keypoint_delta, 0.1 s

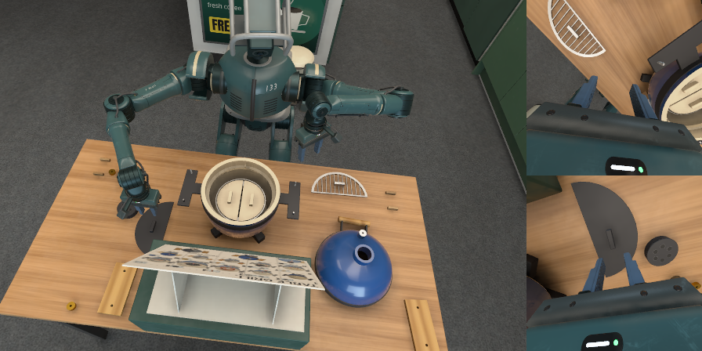R -336 1027 525, 1 100 0, -99 1 11, 34. L 204 881 686, 4 100 -8, -83 -1 -55, 58. Base. Camera 1879, 5 83 56, 100 -5 0

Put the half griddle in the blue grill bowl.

R499509483499500498498500496 L551499528485500523500499494 B500500500
